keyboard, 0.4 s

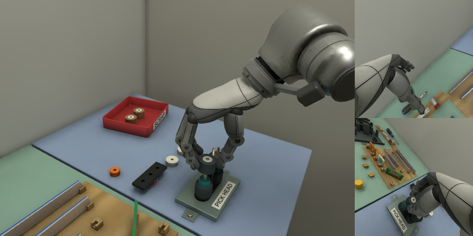R 66 278 370, 0 100 0, -99 0 11, 24, tips 15 30 134, 25 71 135, 6 70 135, -11 66 131. L -327 119 156, 0 100 0, 74 0 -68, 104, tips 9 10 133, 25 -112 135, 6 -113 135, -11 -113 131. Base. Camera 1220, 3 48 88, 100 -5 0

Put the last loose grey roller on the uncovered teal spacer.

R> f15 x15
